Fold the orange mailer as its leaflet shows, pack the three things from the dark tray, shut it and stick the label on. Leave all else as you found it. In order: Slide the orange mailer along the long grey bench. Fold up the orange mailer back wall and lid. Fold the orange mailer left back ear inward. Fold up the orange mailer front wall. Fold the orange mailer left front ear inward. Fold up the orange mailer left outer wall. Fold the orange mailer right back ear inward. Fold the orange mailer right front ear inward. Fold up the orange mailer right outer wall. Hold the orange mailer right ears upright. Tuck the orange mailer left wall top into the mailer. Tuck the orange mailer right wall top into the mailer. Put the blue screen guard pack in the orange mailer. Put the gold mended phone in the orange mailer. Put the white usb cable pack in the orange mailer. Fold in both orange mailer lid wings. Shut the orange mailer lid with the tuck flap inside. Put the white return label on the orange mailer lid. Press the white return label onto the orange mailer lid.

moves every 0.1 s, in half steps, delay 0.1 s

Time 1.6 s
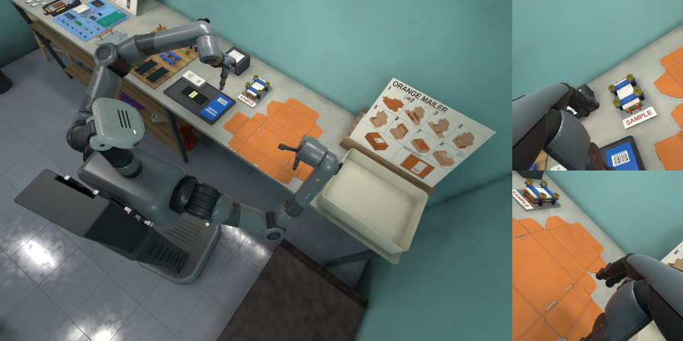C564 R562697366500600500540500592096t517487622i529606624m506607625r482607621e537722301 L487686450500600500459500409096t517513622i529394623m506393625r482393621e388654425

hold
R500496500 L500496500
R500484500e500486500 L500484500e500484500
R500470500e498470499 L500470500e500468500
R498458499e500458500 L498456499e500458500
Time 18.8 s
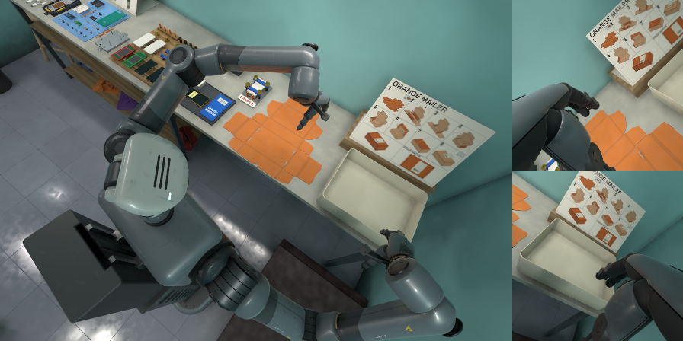C564 R606666277500600500570500572096t517487622i529606623m506607625r482607621e559691225 L565656382500600500429500429096t517513622i529394623m506393625r482393621e464624394

hold
R488492489
hold
hold
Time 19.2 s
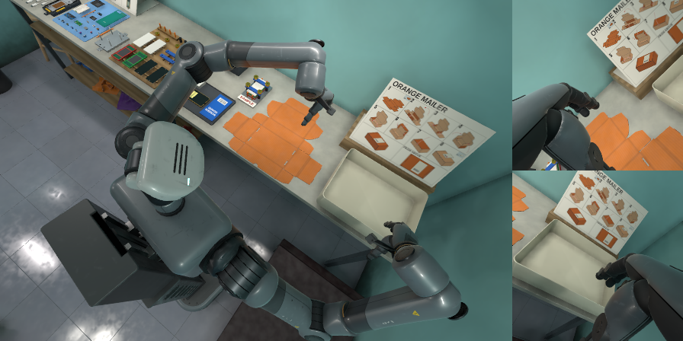C564 R606666278500600500569500572096t517487622i529606623m506607625r482607621e561691226 L565655383501600500429500429096t517513622i529394623m506393625r482393621e465624395

hold
hold
hold
hold
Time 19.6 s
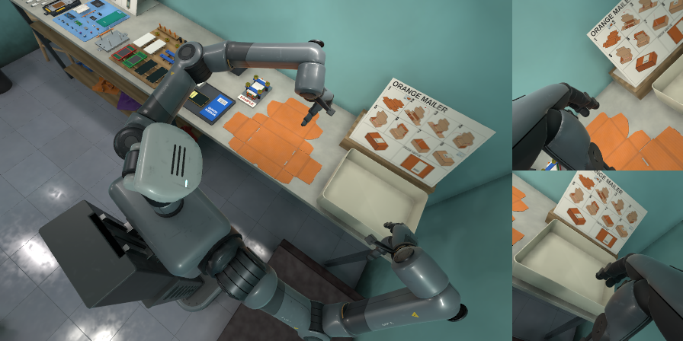C564 R607667279499600500569501572096t517487622i529606623m506607625r482607621e561691226 L567657384500600499429499429096t517513622i529394623m506393625r482393621e465624395

hold
hold
hold
L502506496496500500500
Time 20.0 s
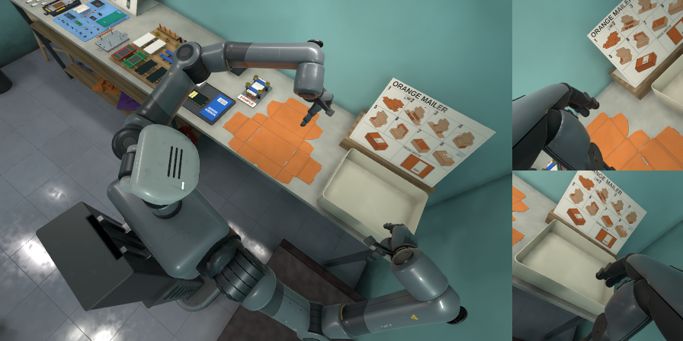C564 R607666278500600500570500572096t517487622i529606623m506607625r482607621e561691226 L566656383500600500429500429096t517513622i529394623m506393625r482393621e465624395

L497508485489502499500
L496510475483502498500
L495514468476502498500e496512507
L495518459469504499500e493516510
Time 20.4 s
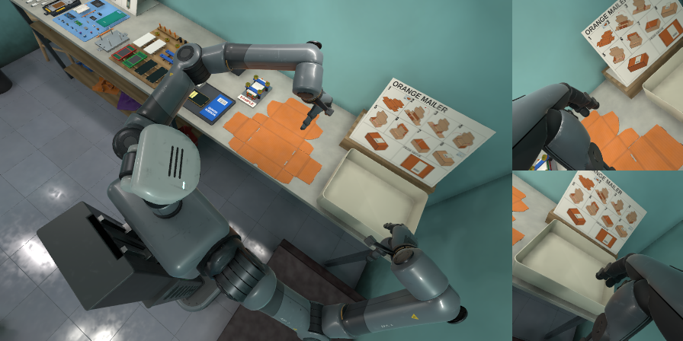C564 R607666278500600500570500572096t517487622i529606623m506607625r482607621e561691226 L565658378501599488428492431096t517513622i529394623m506393625r482393621e465626396

L494518449462504498500e492522511
L490514442456504497500e491526513
L488508434449502497500e490534515
L484500430442500498500e487536516
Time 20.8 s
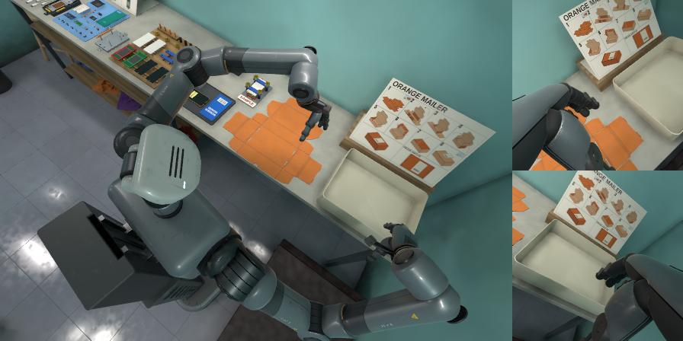C564 R607666278500600500570500572096t517487622i529606623m506607625r482607621e561691226 L564661364502590457426473438096t517513622i529394623m506393625r482393621e463632399

L482490429436498501500e485536515
L478476431429498500500e479544518
L478460436424494502500e477546517
L477446446417492505500e473548517
